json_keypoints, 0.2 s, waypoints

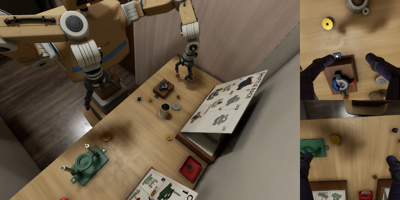R 368 -175 285, 0 0 -100, 0 100 0, 126, tips 0 -74 146, 0 74 147. L 440 338 108, 0 -1 -100, 100 -5 0, 55, tips 0 36 146, 0 -36 147. Base. Camera 736 -299 832, -35 41 -85, 70 71 6
{"right": {"points": [368.5, -175.1, 405.4, 368.2, -248.3, 285.5, 368.3, -102.2, 285.3], "thumb": [0.0, -74.4, 146.1], "index": [0.0, 73.6, 146.7]}, "left": {"points": [440.8, 338.9, 228.2, 477.5, 335.8, 108.0, 402.9, 339.3, 108.3], "thumb": [0.0, 35.7, 146.0], "index": [0.0, -35.5, 146.8]}, "base": [0.0, 0.0, 0.000]}

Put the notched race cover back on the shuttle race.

{"right": {"points": [368.3, -174.7, 405.3, 368.0, -247.9, 285.4, 368.0, -101.8, 285.2]}, "left": {"points": [457.5, 394.8, 225.4, 494.5, 390.2, 105.4, 420.0, 398.4, 105.5], "thumb": [0.0, 36.2, 146.6], "index": [0.0, -36.0, 146.7]}}
